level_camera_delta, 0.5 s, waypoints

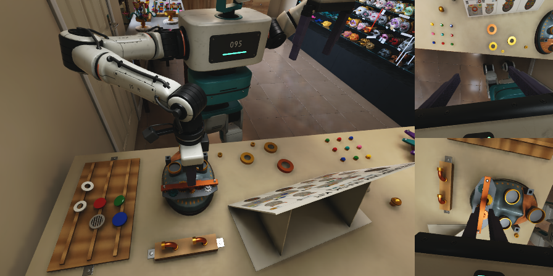R -30 479 320, 0 100 0, -18 0 98, 22. L 340 231 633, 0 100 0, -93 0 -38, 128. Base. Camera 610, 3 70 71, 100 -4 0

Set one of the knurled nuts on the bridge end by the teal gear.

R530490550500446500507 L500500501 B500500500
